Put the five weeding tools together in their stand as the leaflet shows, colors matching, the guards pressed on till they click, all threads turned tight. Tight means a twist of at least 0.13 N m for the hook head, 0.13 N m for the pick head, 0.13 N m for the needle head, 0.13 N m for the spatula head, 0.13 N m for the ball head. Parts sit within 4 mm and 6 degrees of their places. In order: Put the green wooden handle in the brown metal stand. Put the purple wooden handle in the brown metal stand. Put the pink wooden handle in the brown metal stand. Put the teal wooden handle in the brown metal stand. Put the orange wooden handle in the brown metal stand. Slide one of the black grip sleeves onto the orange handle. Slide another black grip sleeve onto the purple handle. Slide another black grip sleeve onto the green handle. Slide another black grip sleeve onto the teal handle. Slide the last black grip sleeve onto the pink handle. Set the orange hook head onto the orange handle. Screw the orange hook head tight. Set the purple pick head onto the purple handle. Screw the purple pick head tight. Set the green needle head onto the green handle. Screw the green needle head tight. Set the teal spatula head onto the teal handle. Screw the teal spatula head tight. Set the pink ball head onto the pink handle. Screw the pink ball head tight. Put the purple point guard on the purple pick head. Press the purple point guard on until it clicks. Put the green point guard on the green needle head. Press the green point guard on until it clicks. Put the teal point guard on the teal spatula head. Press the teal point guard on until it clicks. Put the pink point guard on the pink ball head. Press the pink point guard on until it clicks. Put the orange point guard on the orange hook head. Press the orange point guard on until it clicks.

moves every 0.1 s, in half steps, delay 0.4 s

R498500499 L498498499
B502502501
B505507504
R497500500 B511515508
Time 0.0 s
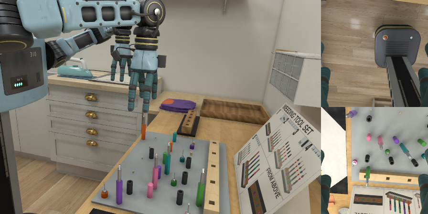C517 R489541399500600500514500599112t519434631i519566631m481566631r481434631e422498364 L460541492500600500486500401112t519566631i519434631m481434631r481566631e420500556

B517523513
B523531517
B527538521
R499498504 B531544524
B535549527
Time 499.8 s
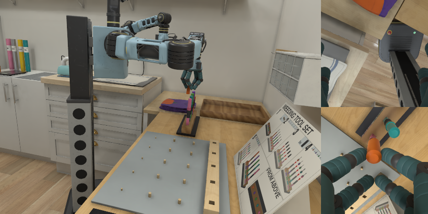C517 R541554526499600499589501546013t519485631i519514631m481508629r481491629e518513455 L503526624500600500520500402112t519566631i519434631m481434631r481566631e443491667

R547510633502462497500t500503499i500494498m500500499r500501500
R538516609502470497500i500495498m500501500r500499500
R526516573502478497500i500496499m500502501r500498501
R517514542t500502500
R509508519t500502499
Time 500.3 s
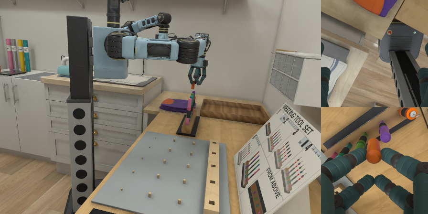C517 R552554557498600499570502571012t519485631i519514631m481507629r481492629e525510487 L503526625500600500520500402112t519566631i519434631m481434631r481566631e443491667

R504504505502498497500
Rt500502499i500497498m500501500r500499500
Ri500497499
Ri500496499m500500499r500500499
Rt500504499i500494498m500497499r500502499
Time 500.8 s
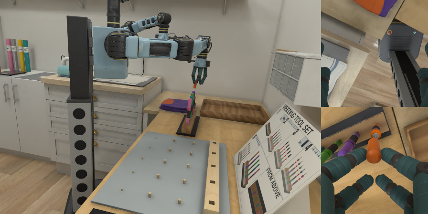C517 R558557573499600499559502580013t519485631i519514631m481509630r481491630e523510505 L503526625500600500520500402112t519566631i519434631m481434631r481566631e443491667

Rt500505499i500492497m500496499r500504499
Ri500492497m500496499r500504499
Rm500498499
R499498494t500503499i500494498m500500499r500501500
Ri500495498m500501500r500499500
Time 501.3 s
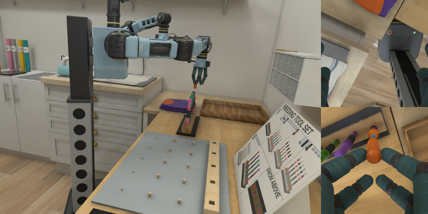C517 R558557573500600500559500581013t519485631i519514631m481509629r481491629e523510505 L503526625500600500520500402112t519566631i519434631m481434631r481566631e443491667

Rt500502499i500496499m500502501r500498501
Ri500497499m500502501r500497501
R497500498m500502501
hold
Ri500495498m500499500r500501500
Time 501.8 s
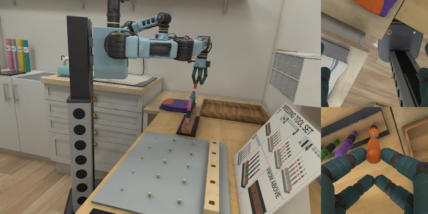C517 R558557573500600500559500581013t519485631i519514631m481508629r481492629e523510505 L503526625500600500520500402112t519566631i519434631m481434631r481566631e443491667

R497504498t500503499i500494498r500502499
R497510498
R497518498
R498520496i500495498
R498524496
R498528496
